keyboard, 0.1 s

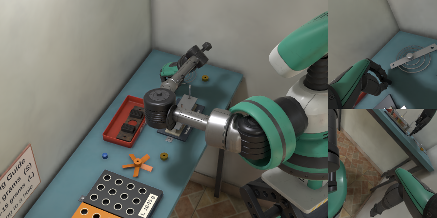R 465 1430 1321, 0 100 1, -99 0 17, 96, tips 15 -12 123, 21 106 124, 4 106 125, -12 107 122, -28 104 102. L 35 1278 1434, 0 100 0, 82 0 -57, 8, tips 15 -34 124, 24 -57 125, 6 -58 125, -10 -40 60, -21 -40 55. Base. Camera 2123, 0 70 71, 100 0 0

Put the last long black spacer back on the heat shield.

L> d3 r14 s5 x8 ring 0 -1 -1
